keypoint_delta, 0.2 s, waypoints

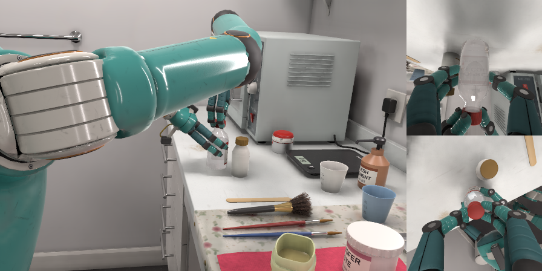R 55 258 953, -1 100 0, -32 0 -95, 20, tips 0 -18 144, 12 20 146, -12 19 146. L 52 323 951, 77 61 15, -20 0 98, 45, tips 0 31 145, 12 -32 146, -12 -30 146. Camera 384, 1 30 95, 100 -5 0

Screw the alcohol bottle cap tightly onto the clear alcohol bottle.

R500502500495500486505500514t500529485i500474489m500475489 L500500500503500485497500514t500467487i500529491m500527491
